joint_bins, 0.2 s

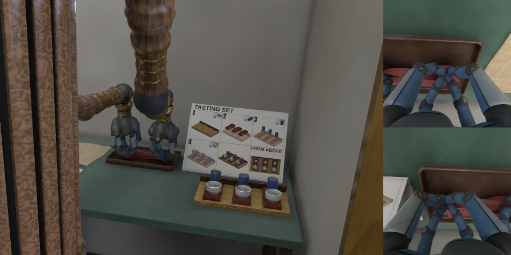R joints -25 35 8 49 -6 -73 -39, 790 16 33, 19 4 -98, 53 84 13, 6, tips 0 -15 174, 9 -4 172, 0 11 173, -10 1 172. L joints -23 25 27 69 -12 -80 -34, 762 186 35, 19 3 -98, -83 54 -14, 13, tips 0 16 176, 19 -1 174, 1 -17 172, 0 -2 177. Torso joints 561. Base. Camera -587 -576 617, 91 31 -28, 34 -94 6

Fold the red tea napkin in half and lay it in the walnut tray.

130 136 128 112 128 124 128 0 128 128 128 128 128 128 128 128 128 128 128 128 131 133 128 119 128 121 126 0 128 128 128 128 128 128 128 128 128 128 128 128 128 128 128 128
